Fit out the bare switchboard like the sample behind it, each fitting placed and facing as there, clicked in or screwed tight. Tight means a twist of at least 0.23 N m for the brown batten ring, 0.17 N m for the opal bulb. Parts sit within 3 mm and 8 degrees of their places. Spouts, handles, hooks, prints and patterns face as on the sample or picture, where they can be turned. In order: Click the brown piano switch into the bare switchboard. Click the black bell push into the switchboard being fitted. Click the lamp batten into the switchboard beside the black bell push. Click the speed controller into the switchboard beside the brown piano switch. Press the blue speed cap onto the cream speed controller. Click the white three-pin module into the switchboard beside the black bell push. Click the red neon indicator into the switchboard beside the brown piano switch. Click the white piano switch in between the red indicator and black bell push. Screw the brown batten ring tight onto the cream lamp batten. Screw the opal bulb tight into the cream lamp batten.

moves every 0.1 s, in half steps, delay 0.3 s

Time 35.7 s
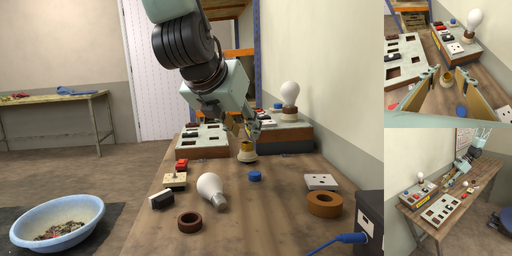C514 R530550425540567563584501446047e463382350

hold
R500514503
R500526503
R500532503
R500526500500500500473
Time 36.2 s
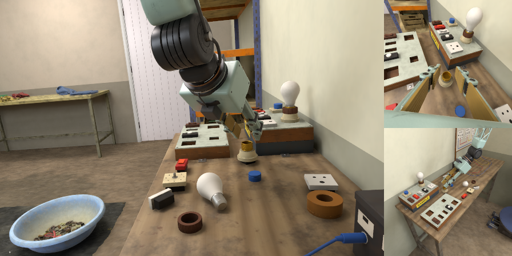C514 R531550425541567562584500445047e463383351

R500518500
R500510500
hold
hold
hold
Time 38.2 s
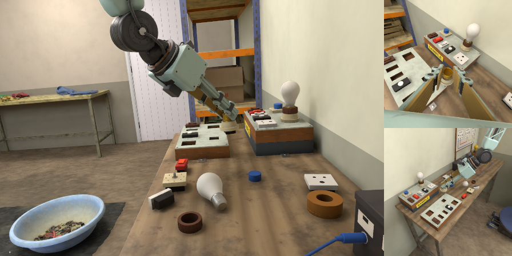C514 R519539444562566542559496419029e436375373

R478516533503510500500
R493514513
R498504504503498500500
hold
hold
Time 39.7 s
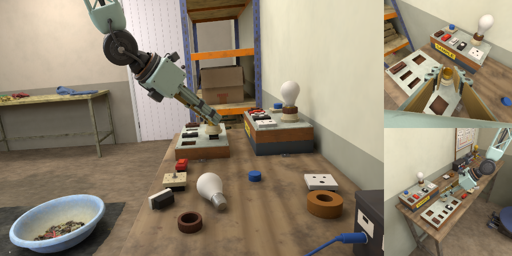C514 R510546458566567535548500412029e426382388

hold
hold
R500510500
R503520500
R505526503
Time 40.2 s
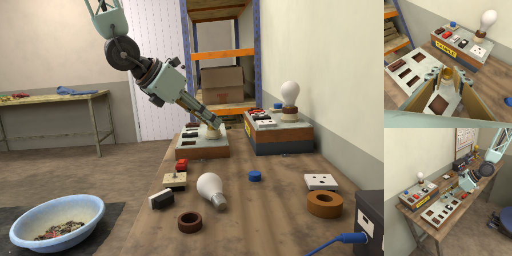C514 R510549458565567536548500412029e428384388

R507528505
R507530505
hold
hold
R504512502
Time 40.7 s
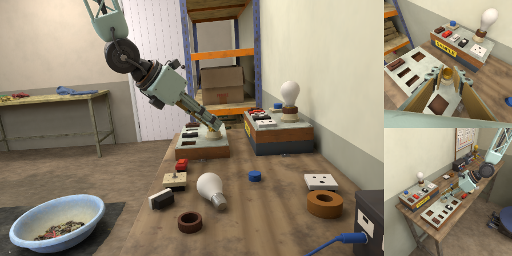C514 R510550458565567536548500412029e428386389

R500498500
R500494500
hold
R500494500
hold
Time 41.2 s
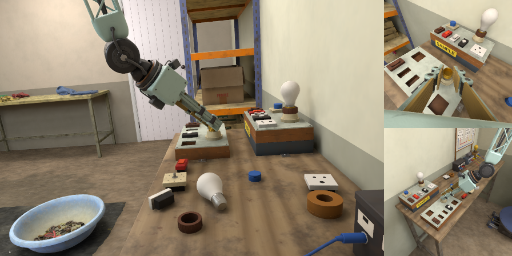C514 R510550458565567536548500412029e428386389

R500494500500500500510
R500494500500500500508
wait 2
R499500498
R499484498
R494464489497496502500
R480470455487486510500
R467490419477474516500
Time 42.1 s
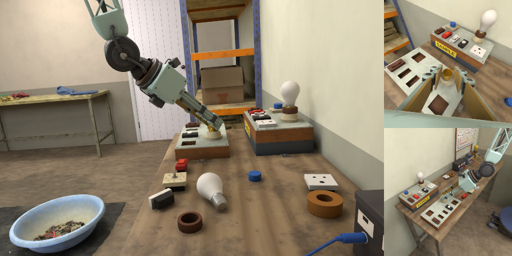C514 R510549458565567536548500412037e428385389

R461506403471464521500
R459514403466458525533
R461516406464456526500
R462516410464454526500
R465516413465452523500
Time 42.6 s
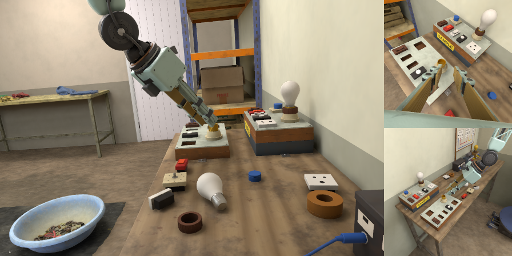C514 R503544444553577536563493422037e429372376

R465516413465452523500
R463516412465452523500
R462518407465452523500
R462522407466456522500
R465526410468462520500
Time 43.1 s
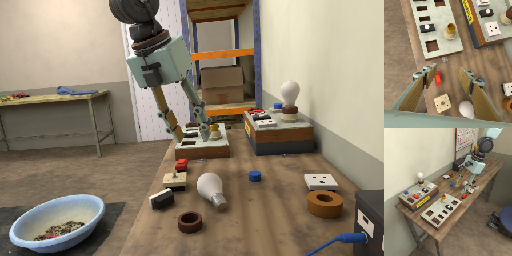C514 R493548421524594525590488459070e435363362

R475530436474474515500
R485530466483486511500
R493520485
hold
hold
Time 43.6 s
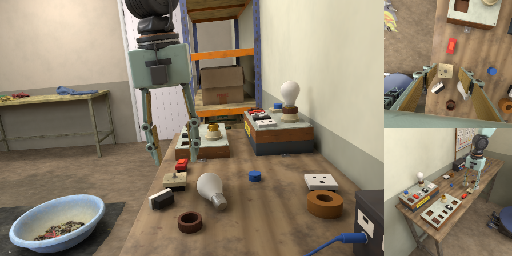C514 R484554399502600504600498497070e441365358

hold
R500516500
R500528500
R501534502
R500528500499500498473
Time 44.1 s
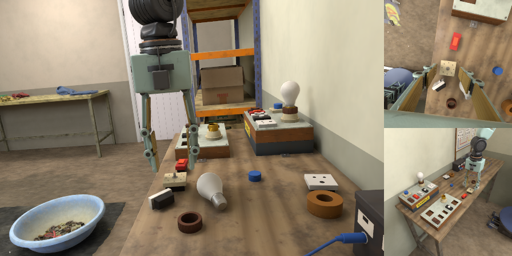C514 R483556397500600500600500499070e442367359

R499518498
R500508500
R500500500
hold
hold
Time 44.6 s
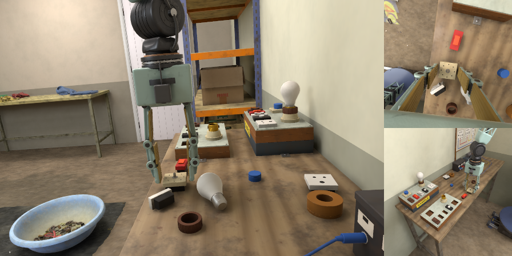C514 R483563397500600499600500499059e445373362

hold
hold
hold
R500474500
R501446504
R505416516
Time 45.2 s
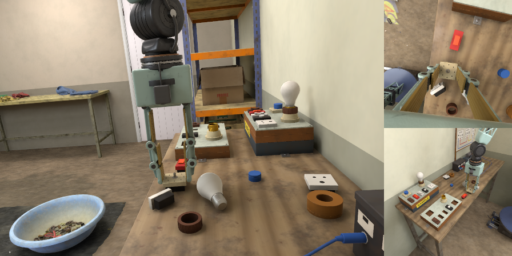C514 R483563397500600500600500499052e445373362

R512406534
R518416565
R528442593500502503500
R534472614
R538488618502502499500
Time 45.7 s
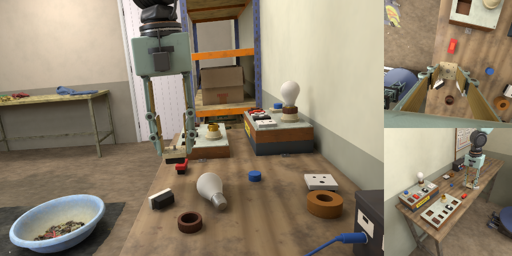C514 R485545402501600500600499499052e438363358

R537496621
R537498621
R536498622504502499500
R536498622
R537498621505502496500
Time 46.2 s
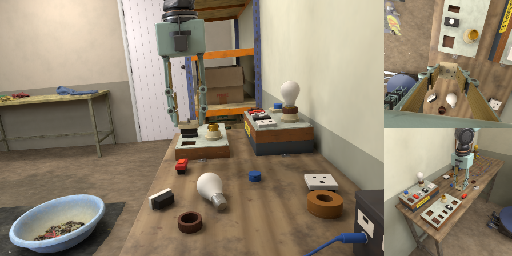C514 R494538432499600498600501497052e437371369

R537498621
R536498620505502496500
R535500618
R532504605506502498500
R528510590
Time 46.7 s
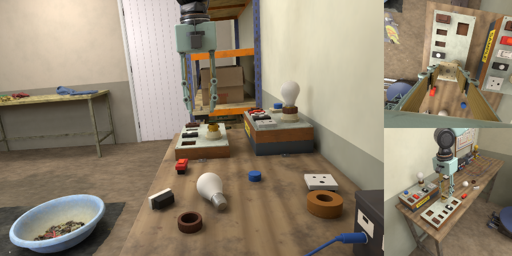C514 R504536464499600498600501496052e440391384

R525514583
R520532571
R518554558503502498500
R516562546
R510560528
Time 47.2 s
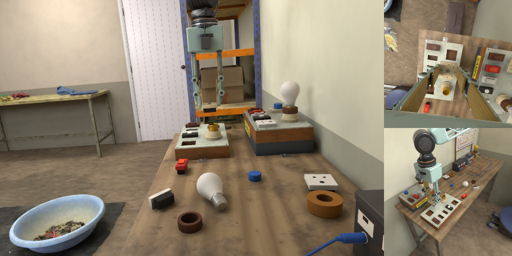C514 R511537489499600499600501495052e443420398

R503552513
R501530504
hold
R500500500
hold
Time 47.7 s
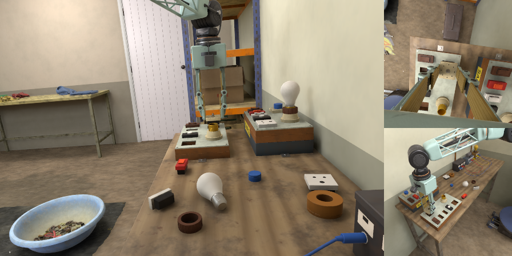C514 R514551497500600500600500494052e445444404

hold
R500502500
R498510501
R498522501
R498530501
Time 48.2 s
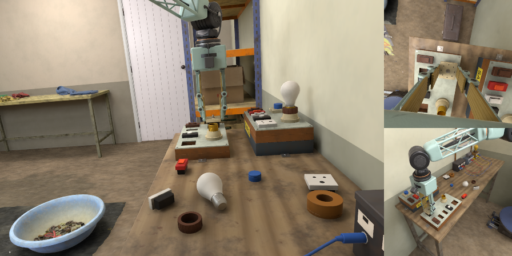C514 R514551497500600500600500494052e445444404

R500534500
R501534502
R501532502
R501534502
hold
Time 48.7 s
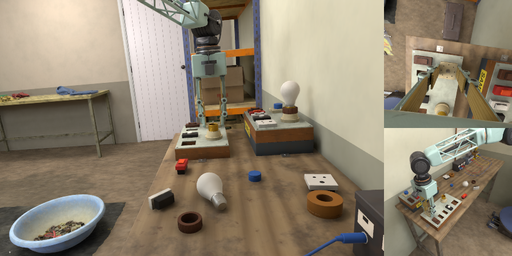C514 R514557497500600500600500494052e445447405

hold
R501516502
R501500502
R501496502
hold
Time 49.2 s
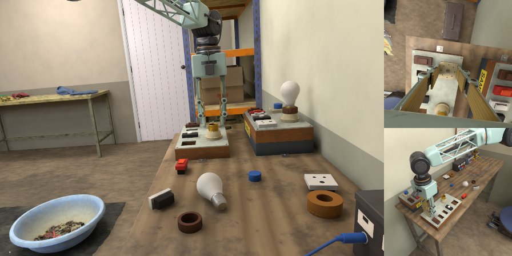C514 R514557497500600500600500494052e445449405

hold
R501496502502500499510
R501496502502500499508
hold
hold
hold
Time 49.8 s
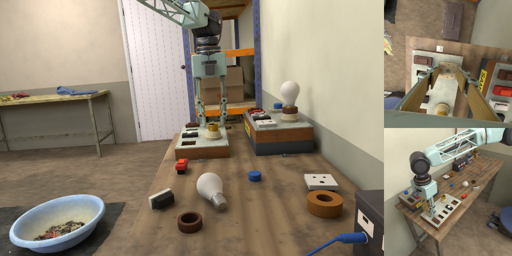C514 R514557497500600500600500494052e445448405

hold
R500486497
R500462497
R503440485500502500500
R506432462498504501500
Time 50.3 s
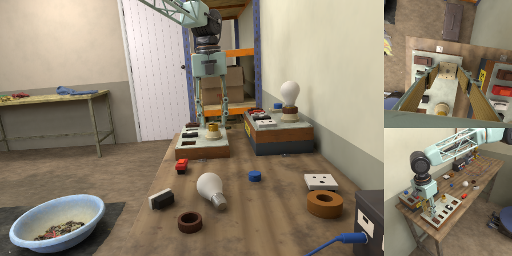C514 R514557498500600500600500494060e445447405

R510432441498504501500
R515454422500506500500
R517480405498506501485
R518498391498506501500
R521504381498508501500
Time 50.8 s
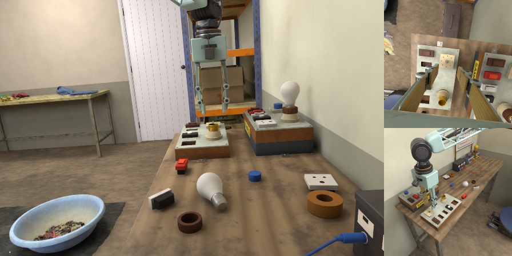C514 R515543490501600500600499492060e445428399

R520506374498510501500
R523508375497510502500
R523506372497510502500
R523508375497510502500
R523508375497510502500
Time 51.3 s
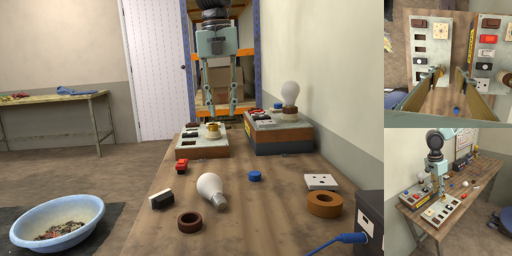C514 R520541461501600502599499485045e449401383

R523508375496510501500
R523512375496510501500
R522518376496508501500
R521540391496508501500
R516568414496506501500
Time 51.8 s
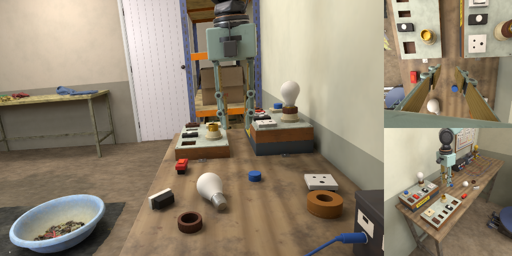C514 R526544427501600502597500475045e455386365

R511578446496504501500
R505568473
R502538493497502500500
R500518500
hold
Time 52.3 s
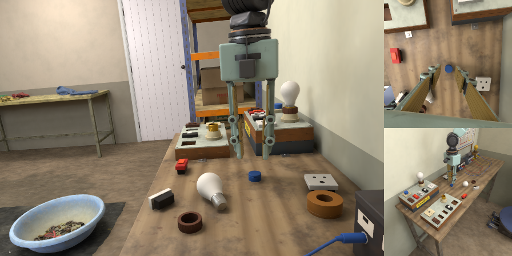C514 R531557401500600501595501469045e464386354

hold
R500500503
hold
hold
hold
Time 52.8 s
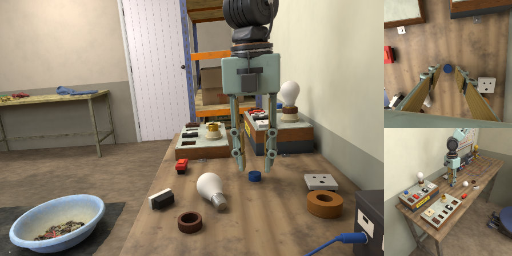C514 R531562400500600500595500468045e466390355

R498500501
hold
hold
hold
R500510500
R500522500
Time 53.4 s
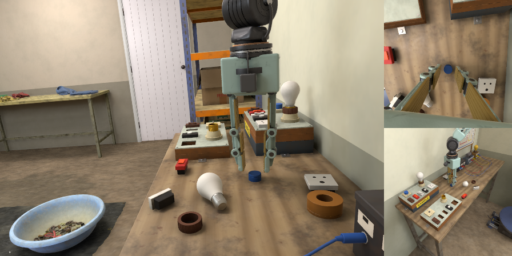C514 R531562400500600500595500468045e466390355

R500528500
R500524500500500500473
R499514498
R500506500
R500500500
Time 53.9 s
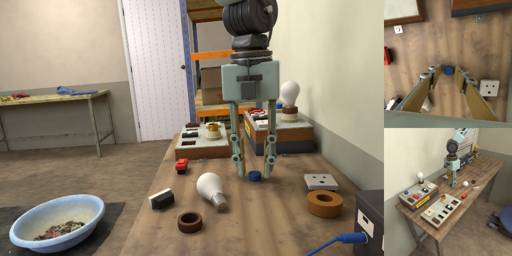C514 R531566400500600500595500468045e467392356

hold
hold
hold
hold
hold
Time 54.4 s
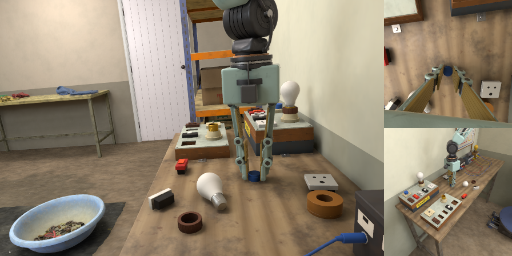C514 R531567400500600500595500468027e467394356

hold
R499500498
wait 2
R502500499
hold
R500496500
R500476503
